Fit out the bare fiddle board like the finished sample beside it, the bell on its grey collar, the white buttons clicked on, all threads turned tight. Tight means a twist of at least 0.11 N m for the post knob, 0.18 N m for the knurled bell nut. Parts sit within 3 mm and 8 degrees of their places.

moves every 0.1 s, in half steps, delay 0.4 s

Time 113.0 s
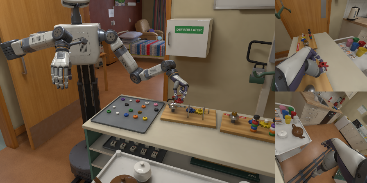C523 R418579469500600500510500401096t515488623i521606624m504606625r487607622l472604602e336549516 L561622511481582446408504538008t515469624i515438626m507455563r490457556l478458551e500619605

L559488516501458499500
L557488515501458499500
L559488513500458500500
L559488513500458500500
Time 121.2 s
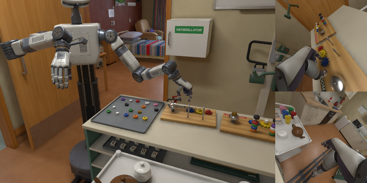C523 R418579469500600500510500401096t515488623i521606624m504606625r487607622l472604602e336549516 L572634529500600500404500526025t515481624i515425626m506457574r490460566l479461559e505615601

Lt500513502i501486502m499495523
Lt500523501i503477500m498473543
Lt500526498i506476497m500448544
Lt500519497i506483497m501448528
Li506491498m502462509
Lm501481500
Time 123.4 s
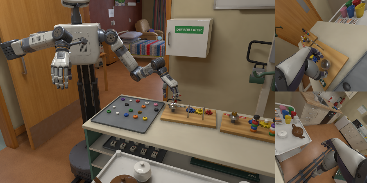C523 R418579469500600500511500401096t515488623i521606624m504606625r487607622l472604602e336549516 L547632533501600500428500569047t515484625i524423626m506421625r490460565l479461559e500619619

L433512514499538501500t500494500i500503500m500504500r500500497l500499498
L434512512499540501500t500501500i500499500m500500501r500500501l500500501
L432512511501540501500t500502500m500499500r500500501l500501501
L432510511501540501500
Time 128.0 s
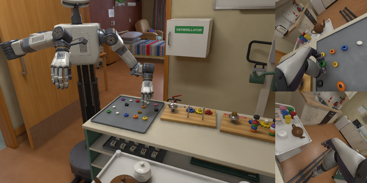C523 R418579469500600500510500401096t515488623i521606624m504606625r487607622l472604602e336549516 L512641534499600500507500600022t515472624i524435626m507435625r491460558l479460553e500616636

L606466459500460500500t500490497r500498499
L606468459501458499500
L607468458500458497500
L607466458500460497500
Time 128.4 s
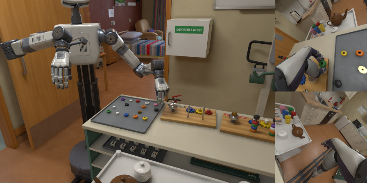C523 R418579469500600500510500401096t515488623i521606624m504606625r487607622l472604602e336549516 L535634526499600500478500598022t515472624i524435626m507435625r490459556l478459551e506614624

L607466458499460499500
L606468459499460499500
L606468459500460497500
L605470458501458499500
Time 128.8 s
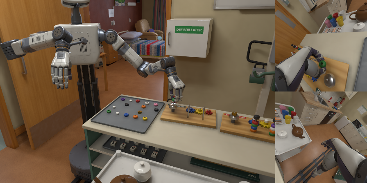C523 R418579469500600500510500401096t515488623i521606624m504606625r487607622l472604602e336549516 L557627518499600500451499587022t515472624i523435626m507435625r490457556l478458551e513609611

L595484463501462499500
L579510467500468497500
L556538478500478497500
L528558488
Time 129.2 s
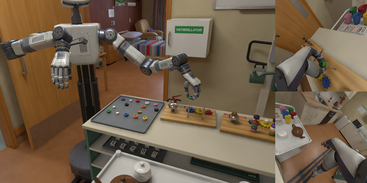C523 R418579469500600500510500401096t515488623i521606624m504606625r487607622l472604602e336549516 L579620509499600500428500570022t515472624i523435626m507435625r490457556l478458551e519599595

L511554494
L500532497
L499512499
L499504499
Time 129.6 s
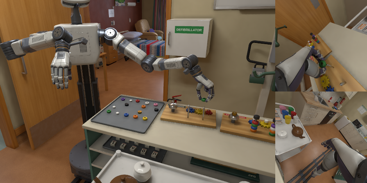C523 R418579469500600500510500401096t515488623i521606624m504606625r487607622l472604602e336549516 L593623504499600500416499554022t515472624i523435626m507435625r490457556l478458551e521589580

hold
hold
hold
L500504500
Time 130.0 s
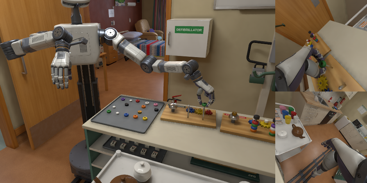C523 R418579469500600500511500401096t515488623i521606624m504606625r487607622l472604602e336549516 L594629504500600500416500554022t515472624i523435626m507435625r490457556l478458551e520590579

L501506501t502490498m499505499
L501506501
L500506500
L500508500
L499510501
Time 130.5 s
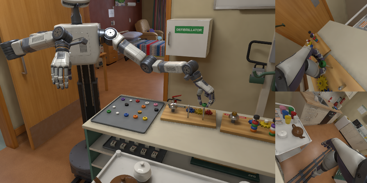C523 R418579469500600500511500401096t515488623i521606624m504606625r487607622l472604602e336549516 L594630503500600500416500554022t515472624i523435626m507435625r490457556l478458551e520590579

hold
L500504500
hold
hold
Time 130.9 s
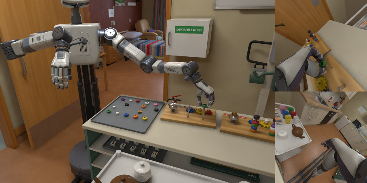C523 R418579469500600500510500401096t515488623i521606624m504606625r487607622l472604602e336549516 L594631503500600500416500554022t516472624i523435626m506435625r490457556l478458551e520591579

hold
L500524500
L500548500t500490497m500504498
L499570501
L499570499
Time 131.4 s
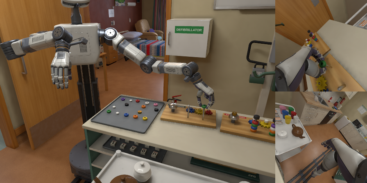C523 R418579469500600500510500401096t515488623i521606624m504606625r487607622l472604602e336549516 L594632504500600500416500554022t516472624i523435626m506435625r490457556l478458551e519591579

L499568499
L500556500
L500538500
L500522500
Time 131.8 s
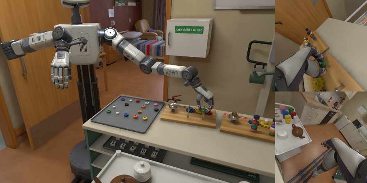C523 R418579469500600500510500401096t515488623i521606624m504606625r487607622l472604602e336549516 L594640504500600500416500554022t515472624i523435626m506435625r490457556l478458551e518592578

hold
hold
hold
hold
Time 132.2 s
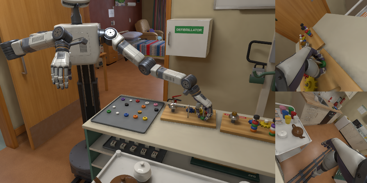C523 R418579469500600500510500401096t515488623i521606624m504606625r487607622l472604602e336549516 L594652504500600500416499554022t515472624i523435626m506435625r490457556l478458551e516593576

Lt500495499i500503499m500502499
Lt500499500i500499500m500501500
Lt500502500i500498500m500498500
Lt500504500i500495500m500496500
Lt500508500i500490500m500491500r500501502l500501501
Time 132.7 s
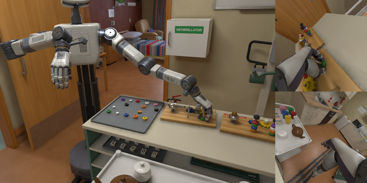C523 R418579469500600500511500401096t515488623i521606624m504606625r487607622l472604602e336549516 L594653504500600500416500554022t515472624i523435626m506435625r490457556l478458551e516593575

Li500489500r500504503l501503503
Lt500504500i500490500r500502506l501502505
Lr500501504
Lm501499500r500500503
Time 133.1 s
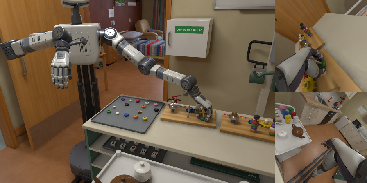C523 R417579469500600500511500401096t515488623i521606624m504606625r487607622l472604602e336549516 L594653504500600500416500554026t515474624i524434625m506433625r490457556l478458551e516593575

L501498499r500499504l500499503
L500480500i501500500l500500504
L500446500t501497500i500501500m500501500r500500504
L500414500t501492499i500504500m500504499r500501500l501500500
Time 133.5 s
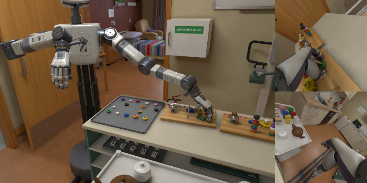C523 R418579469500600500511500401096t515488623i521606624m504606625r487607622l472604602e336549516 L594653504500600500416500554041t515480624i523423625m506426625r490460561l479461555e516593575

L500392500t500501500m499500500r500501501l500500501
L489388503m500499500
L470392505500502500500l500500501
L441426511500504500500
